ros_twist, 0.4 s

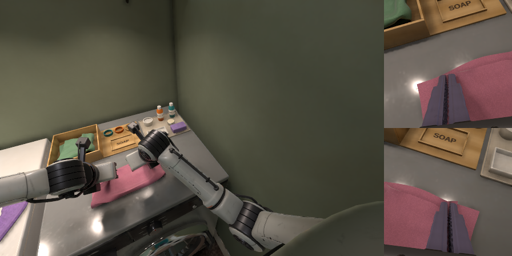R 583 -53 24, 57 11 -81, 20 -98 0, 4. L 577 83 23, 57 -9 -82, -15 -99 0, 4. Head -27 40. Camera 145 -39 524, 68 -35 -64, -46 -89 0

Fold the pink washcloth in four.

right_twist: {linear: {x: 0.001, y: -0.032, z: 0.002}, angular: {x: 0.01, y: 0.01, z: -0.01}}
right_gripper: {position: 0.032}
left_twist: {linear: {x: 0.000, y: 0.032, z: 0.001}, angular: {x: 0.00, y: 0.00, z: 0.00}}
left_gripper: {position: 0.042}
head: {pan: 0.00, tilt: 0.00}
